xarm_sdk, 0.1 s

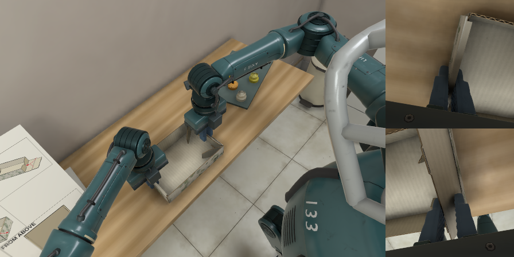R 434 -53 900, 2 3 -100, -4 -100 -3, 15. L 462 144 846, 1 1 -100, -4 -100 -1, 6. Base. Camera 142 222 1477, 47 -37 -80, -71 -70 -9
right.set_servo_cartesian([433.9, -52.5, 900.1, -178.5, -1.1, -2.1])
right.set_gripper_position(116)
left.set_servo_cartesian([461.8, 144.3, 846.3, -179.3, -0.4, -2.4])
left.set_gripper_position(46)
base.move(0.0, 0.0, 0.0)

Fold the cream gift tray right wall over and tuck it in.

right.set_servo_cartesian([435.0, -58.5, 870.8, -178.6, -0.2, -3.1])
right.set_gripper_position(0)
left.set_servo_cartesian([460.3, 137.2, 845.3, -179.7, -0.3, -3.5])
left.set_gripper_position(0)
